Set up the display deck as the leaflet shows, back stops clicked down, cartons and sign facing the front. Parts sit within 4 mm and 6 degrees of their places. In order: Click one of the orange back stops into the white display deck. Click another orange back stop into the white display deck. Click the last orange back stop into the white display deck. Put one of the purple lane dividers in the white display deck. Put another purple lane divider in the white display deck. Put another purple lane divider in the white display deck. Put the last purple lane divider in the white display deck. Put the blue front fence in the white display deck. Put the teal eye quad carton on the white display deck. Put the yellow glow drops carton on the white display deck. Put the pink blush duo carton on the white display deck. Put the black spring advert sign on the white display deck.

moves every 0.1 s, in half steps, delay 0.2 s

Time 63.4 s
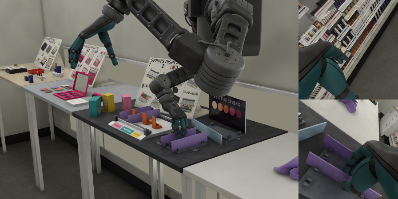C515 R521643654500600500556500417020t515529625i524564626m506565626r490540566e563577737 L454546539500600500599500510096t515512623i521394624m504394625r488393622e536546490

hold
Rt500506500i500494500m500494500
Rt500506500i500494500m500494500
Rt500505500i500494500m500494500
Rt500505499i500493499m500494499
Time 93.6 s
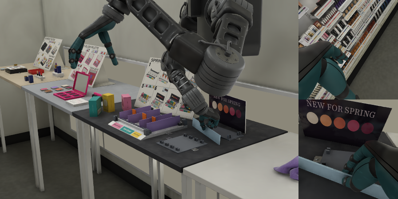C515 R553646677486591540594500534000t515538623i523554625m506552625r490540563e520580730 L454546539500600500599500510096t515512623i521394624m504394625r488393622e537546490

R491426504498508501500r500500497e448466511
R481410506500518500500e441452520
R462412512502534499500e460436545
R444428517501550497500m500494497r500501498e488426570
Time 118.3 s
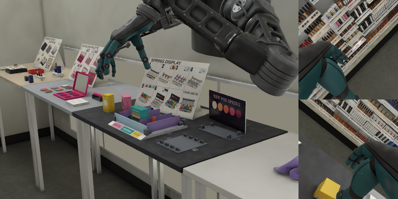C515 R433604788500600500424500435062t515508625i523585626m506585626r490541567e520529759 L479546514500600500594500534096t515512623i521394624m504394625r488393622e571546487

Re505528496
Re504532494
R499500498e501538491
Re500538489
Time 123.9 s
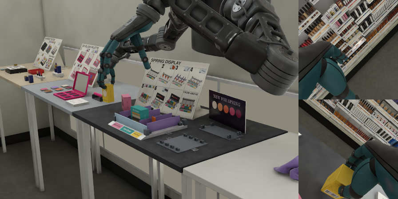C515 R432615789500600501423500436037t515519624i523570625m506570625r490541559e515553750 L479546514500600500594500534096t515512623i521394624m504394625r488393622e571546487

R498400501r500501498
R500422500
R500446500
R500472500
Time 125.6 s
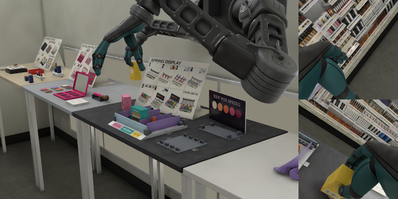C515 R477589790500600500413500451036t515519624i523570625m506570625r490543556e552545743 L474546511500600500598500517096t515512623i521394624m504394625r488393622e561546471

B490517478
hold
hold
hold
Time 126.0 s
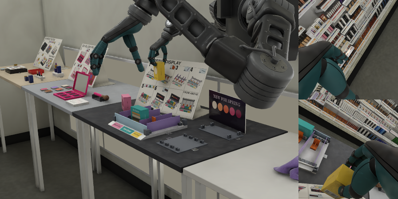C515 R504589788500600500408500460036t515519624i523570625m506570625r490543556e578545732 L474546511500600500600500507096t515512623i521394624m504394625r488393622e554546460

hold
hold
hold
R497502477
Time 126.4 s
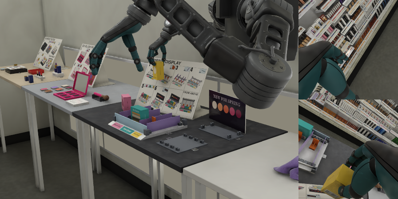C515 R502589788500600500409500459036t515519624i523570625m506570625r490543556e578545732 L473546511500600500600500508096t515512623i521394624m504394625r488393622e554546460

R494504448503498501500
R491508417505496502500
R488508392505494502500e557546465
R486510378503494503500e554544463
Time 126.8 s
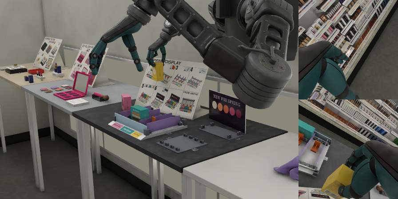C515 R501589781500600502409501459036t515519624i523570625m506570625r490543556e581548730 L473546511500600500600500508096t515512623i521394624m504394625r488393622e554546460

R485510374503494503500e550538464
R485512374503492503500e545528468
R482510373504492505500e549496482
R482510373504494505500e553454502
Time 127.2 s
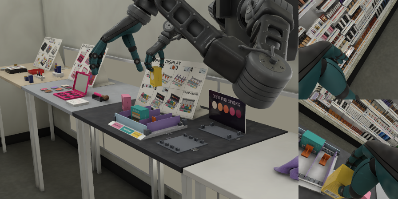C515 R498591756498600506411501455036t515519624i523570625m506570625r490543556e593556723 L473546511500600500600500508096t515512623i521394624m504394625r488393622e554546460

R486510374505494502500e545434514
R486512374505494502500e527436519
R484512372503492503500
R483512375504492505500e495460519
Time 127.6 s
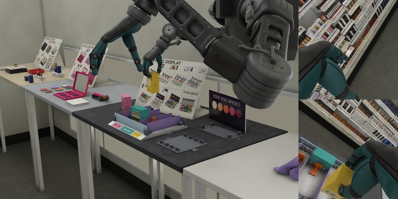C515 R495594730496599510413501451036t515519624i523570625m506570626r490543556e603550722 L473546511500600500600500508096t515512623i521394624m504394625r488393622e554546460

R484510379504494505500e481462523
R487516384503494503500e468462528
R488520397503494503500e453458533
R489526427e453454533
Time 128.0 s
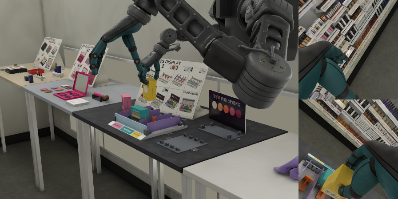C515 R491596703493599513416501447036t515519624i523570625m506570626r490543556e603540726 L473546511500600500600500508096t515512623i521394624m504394625r488393622e554546460

R495530457501498502500e460464523
R499522481e479482511
hold
hold
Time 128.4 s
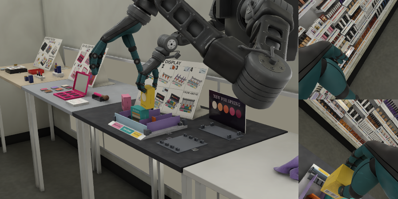C515 R490602689491599514417501444037t515519624i523570625m506570626r490543556e593532732 L473546511500600500600500508096t515512623i521394624m504394625r488393622e554546460

hold
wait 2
R498500501
hold
hold
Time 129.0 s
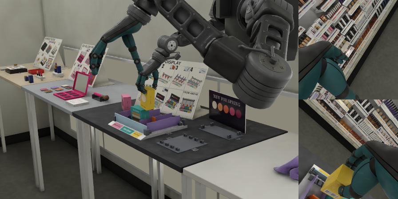C515 R489603689491599514417500444037t515519624i523570625m506570626r490543556e592531733 L473546511500600500600500508096t515512623i521394624m504394625r488393622e554546460

hold
R507506491502498504500e501490502
R513516484504496505500e495482504
R512530486e486480508
R504542494e474482511
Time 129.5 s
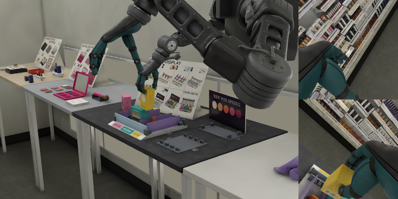C515 R489603689490598514417500444037t515519624i523570625m506570626r490543556e592531733 L473546511500600500600500508096t515512623i521394624m504394625r488393622e554546460

R500548500501500502500e465484510
R500546500e467488509
R500536500e468490507
R502524499e478492505
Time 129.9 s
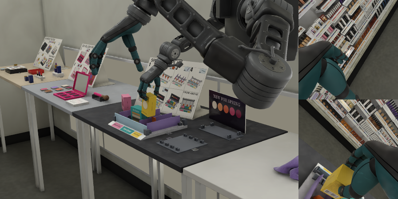C515 R491611687488598516418499443037t515519624i523570625m506570626r490543556e587527735 L473546511500600500600500508096t515512623i521394624m504394625r488393622e554546460

R501512497499500498500e486494504
R504506498497500497500e490492502
R498506505491500493500t499518496r500501500e478480505
R493512514485500491500e464472506
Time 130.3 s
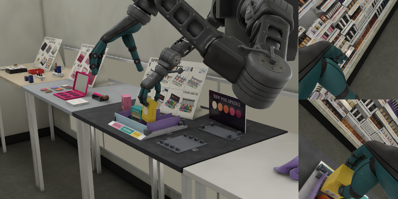C515 R491617687489598515418499443037t515519624i523570625m506570626r490543556e582525736 L473546511500600500600500508096t515512623i521394624m504394625r488393622e554546460

R488514518482500488500e456468508
R490514517485500489500e461476505
R493508509491500493500
Rt502518496
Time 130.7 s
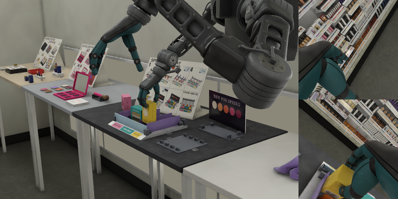C515 R490619688495600506418499443036t514519624i523570625m506570626r490543556e576520737 L473546511500600500600500508096t515512623i521394624m504394625r488393622e554546460

hold
hold
hold
hold
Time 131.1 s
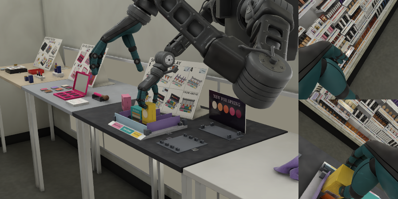C515 R490620689498600502418499443036t514519624i523570625m506570626r490544556e573518738 L473546511500600500600500508096t515512623i521394624m504394625r488393622e554546460

R501512502500502500500
R502526504
R501530502498502501500
R502526499
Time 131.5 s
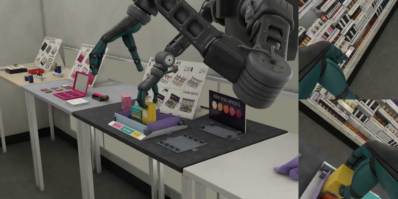C515 R490621689498600502418499443036t514519624i523570625m506570626r490544556e573518738 L473546511500600500600500508096t515512623i521394624m504394625r488393622e554546460

R500520500
R500518500
R500510500
hold
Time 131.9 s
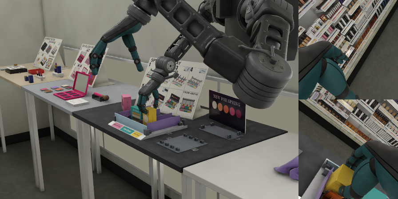C515 R490627690498600501417499444036t514518624i523570625m506570626r490544556e569520738 L473546511500600500600500508096t515512623i521394624m504394625r488393622e554546460

hold
Rt502514498i500493499m500493498
Rt500505500i500498500m500498500
Rt500499500i500501500m500501500
R500502500t500497500i499503500m500503500
Rt500495500i500505500m500505500
Rt500491500i500511500m500512500r500498504
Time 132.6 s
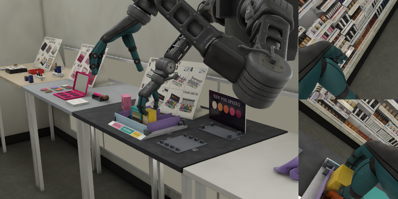C515 R490628690498600501417499444039t514517624i524571626m506571626r490544556e568520738 L473546511500600500600500508096t515512623i521394624m504394625r488393622e554546460

Rt500496500i500509500m500509499r500497506
Ri500505500m500505499r500497507
Rt501502500r500499506
Rr500500504
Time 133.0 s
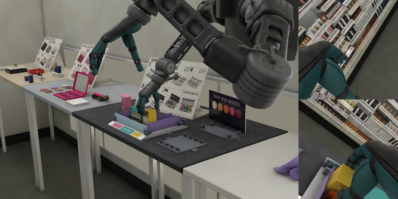C515 R490629690498600501417499444056t514510624i523581626m506581626r490541559e568520738 L473546511500600500600500508096t515512623i521394624m504394625r488393622e554546460

hold
Rr500500501
Rr500500501
R499496503t500496500i500504500m500503500
R498480510502502499500
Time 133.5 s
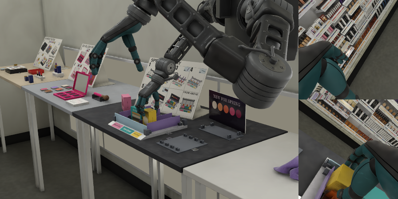C515 R490628690498600501417499444055t515512624i523582626m506582625r490540565e568520738 L473546511500600500600500508096t515512623i521394624m504394625r488393622e554546460

R494464522503502501500t500497500
R485462552506506504500
R474470584509508505500
R468484606509510507500
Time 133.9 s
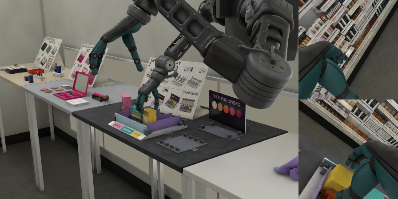C515 R489625692497600502417499445061t515509624i523585626m506585625r490540566e571519738 L473546511500600500600500508096t515512623i521394624m504394625r488393622e554546460

R463496615511512506500
R461502616511512506500
R461504616513512505500
R465506619513512505500
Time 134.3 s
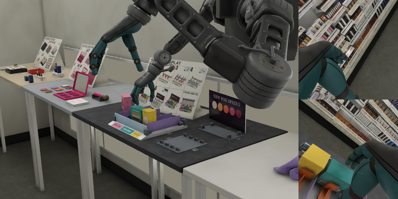C515 R483621713494599509413499451062t515508624i523585626m506585625r490540566e574516738 L473546511500600500600500508096t515512623i521394624m504394625r488393622e554546460

R465506619514512507500
R463506619514512507500
R462504617513512505500
R462504617513512505500
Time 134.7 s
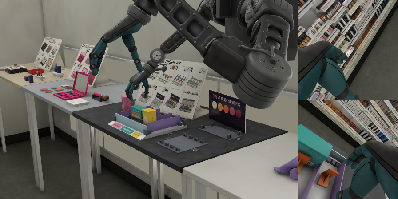C515 R475622737491598519409499459062t515508624i523585626m506585625r490540566e570518738 L473546511500600500600500508096t515512623i521394624m504394625r488393622e554546460

R462504617515512505500
R462506617515512505500
R462506611513510505500
R469508593512508504500
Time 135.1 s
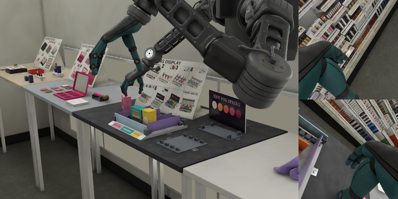C515 R467623763490595529406500467062t515508624i523585626m506585625r490540566e561521737 L473546511500600500600500508096t515512623i521394624m504394625r488393622e554546460

R475512571510506502500
R481516560508506503500
R487522551507506501500
R490528539504506500500
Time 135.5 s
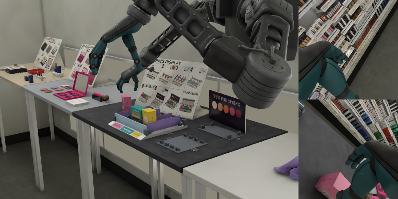C515 R460624783489592537404500473062t515508624i523585626m506585625r490540566e548525735 L473546511500600500600500508096t515512623i521394624m504394625r488393622e554546460

R492520518
R499512507503502501500
R501502502503500501500
hold
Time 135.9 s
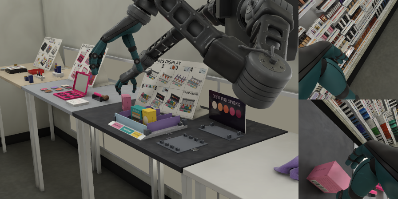C515 R458629791490591539403500476062t515508624i523585626m506585625r490540566e543535731 L473546511500600500600500508096t515512623i521394624m504394625r488393622e554546460

hold
R495516498
R490532496502502499500
R491540493
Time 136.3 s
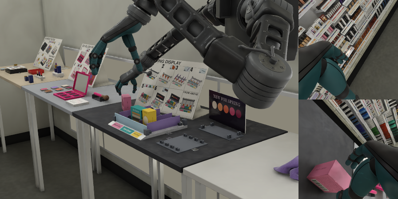C515 R459629791490591540403500476062t515508624i523585626m506585625r490540566e543535731 L473546511500600500600500508096t515512623i521394624m504394625r488393622e554546460

R497534497
R501520502
R501508502
hold
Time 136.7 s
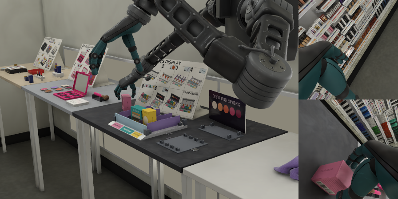C515 R457636791490591541403500477062t515508624i523585626m506585625r490540566e539543728 L473546511500600500600500508096t515512623i521394624m504394625r488393622e554546460

hold
Rt500505500i500496500m500495500
hold
Rt500505500i500496500m500495500
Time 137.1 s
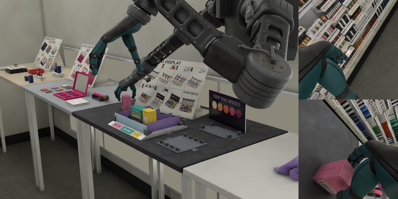C515 R457637791490591541403500477062t515508624i523585626m506585625r490540566e539544727 L473546511500600500600500508096t515512623i521394624m504394625r488393622e554546460

Rt500504500i500496500m500495500
Rt500504500i500495500m500495500
Rt500504500i500495500m500495500
Rt500504500i500495500m500495500
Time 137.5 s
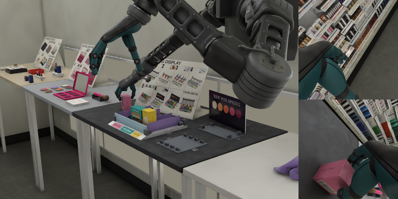C515 R457637791490591541403500477049t515515624i523580626m506578625r490540566e539544727 L473546511500600500600500508096t515512623i521394624m504394625r488393622e554546460

Rt500504500i500495500m500495500
Rt500504500i500494500m500495500
Rt500499500i500494500m500501500
Rt500502500i500499500m500499500
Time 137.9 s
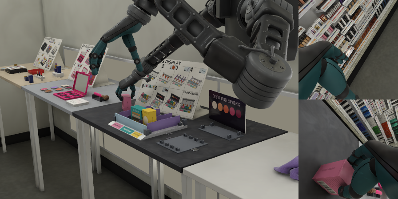C515 R457637791490591541403500477040t515518625i523573626m506573625r490540566e539544727 L473546511500600500600500508096t515512623i521394624m504394625r488393622e554546460

Rt500509499i500497499m500496499r500500499
Rt501517497i500494498m500493498r500500497
Rt501519496i499492498m500491497
R500498500i499492498r500500497
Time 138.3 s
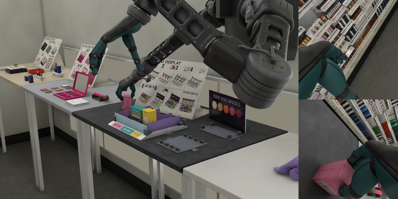C515 R457637791490591541403500477038t515518625i524572626m506572625r490540566e539544727 L473546511500600500600500508096t515512623i521394624m504394625r488393622e554546460

R500484500t501518496i499490498m499490497r500500497e515492511
R500470500e525480518
R501464502r500500497e524474520
R498466501
R500478500i499491498r500501497
